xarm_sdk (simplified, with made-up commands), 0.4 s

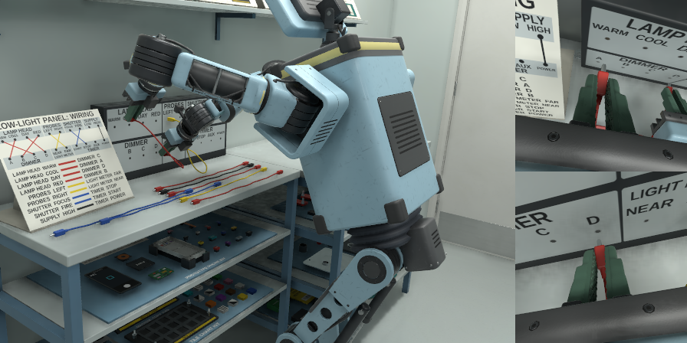R 638 104 936, 75 0 -66, 0 -100 0, 11. L 601 275 1078, 62 0 -79, 0 -100 0, 11. Base. Camera -549 1256 1338, 55 -79 -27, -81 -58 5
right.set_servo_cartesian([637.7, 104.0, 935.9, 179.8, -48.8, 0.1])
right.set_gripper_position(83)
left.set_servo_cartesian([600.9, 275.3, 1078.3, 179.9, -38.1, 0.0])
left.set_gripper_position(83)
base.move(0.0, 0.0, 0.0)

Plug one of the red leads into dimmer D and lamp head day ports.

right.set_servo_cartesian([646.0, 102.9, 935.3, 179.8, -48.8, 0.1])
right.set_gripper_position(0)
left.set_servo_cartesian([600.9, 275.3, 1078.4, 179.9, -38.1, 0.0])
left.set_gripper_position(0)
base.move(0.1, 0.0, 0.0)
